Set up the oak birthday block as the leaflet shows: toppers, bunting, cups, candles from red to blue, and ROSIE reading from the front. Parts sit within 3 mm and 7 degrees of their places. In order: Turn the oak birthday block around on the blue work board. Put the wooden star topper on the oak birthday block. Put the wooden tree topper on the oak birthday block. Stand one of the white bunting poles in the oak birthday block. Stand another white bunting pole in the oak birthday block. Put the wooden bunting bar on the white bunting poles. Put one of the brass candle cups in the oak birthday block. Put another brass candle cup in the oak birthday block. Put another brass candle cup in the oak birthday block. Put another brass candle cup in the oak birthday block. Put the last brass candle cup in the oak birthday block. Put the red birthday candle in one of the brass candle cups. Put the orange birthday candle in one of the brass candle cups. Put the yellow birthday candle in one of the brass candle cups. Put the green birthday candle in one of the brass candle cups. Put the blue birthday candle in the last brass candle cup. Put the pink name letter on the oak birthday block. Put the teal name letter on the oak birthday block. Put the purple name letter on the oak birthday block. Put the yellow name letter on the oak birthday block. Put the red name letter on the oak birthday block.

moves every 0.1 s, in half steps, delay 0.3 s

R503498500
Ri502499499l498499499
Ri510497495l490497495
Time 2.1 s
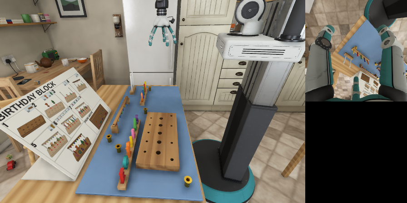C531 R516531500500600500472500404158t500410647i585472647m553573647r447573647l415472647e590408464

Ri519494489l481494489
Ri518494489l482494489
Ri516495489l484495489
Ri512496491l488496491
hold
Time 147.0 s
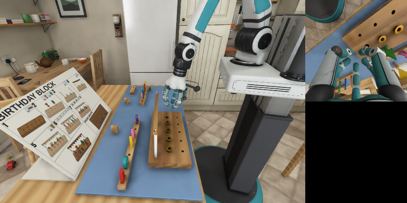C531 R523590407482598497402482503031t500476647i523493647m513519647r486519647l478493647e584440420

R476498623502498499500
R470498621
R465500622499500498500
R460502618499500498500
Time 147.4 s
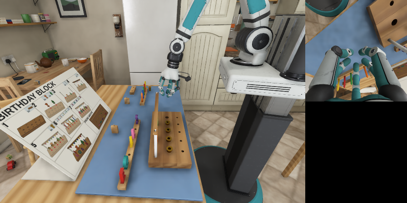C531 R519589433482598496402482502031t500476647i523493647m513519647r486519647l478493647e583440431

R454504618
R450506613503498500500
R448508607
R448514592500498500500
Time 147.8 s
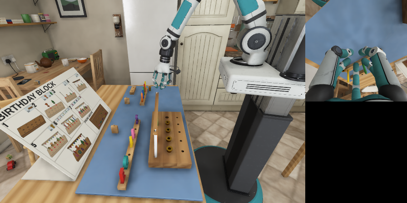C531 R511589459483598494401483501031t500476647i523493647m513519647r486519647l478493647e578444442

R453518575
R468522547
R485522520
R497512505
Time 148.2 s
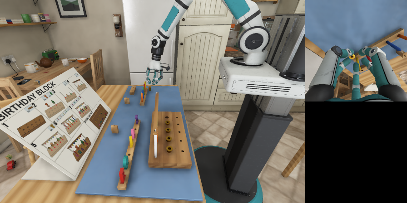C531 R499592481484598494401484500031t500476647i523493647m513519647r486519647l478493647e569452454

hold
hold
hold
hold
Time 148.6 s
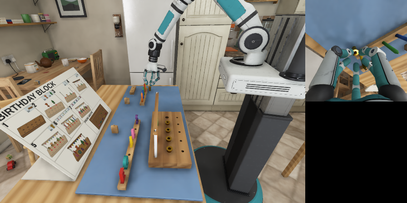C531 R496596486484598494401484500031t500476647i523493647m513519647r486519647l478493647e565457458

hold
R502500499
hold
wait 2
R503500500
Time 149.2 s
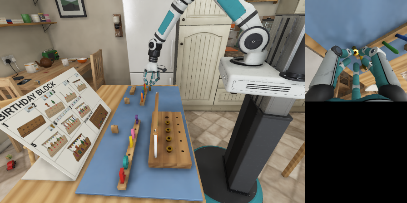C531 R496596485483598494401483500031t500476647i523493647m513519647r486519647l478493647e565457458

R503504500
R503512500
R502516499
R502518499
R501518502
R501518502
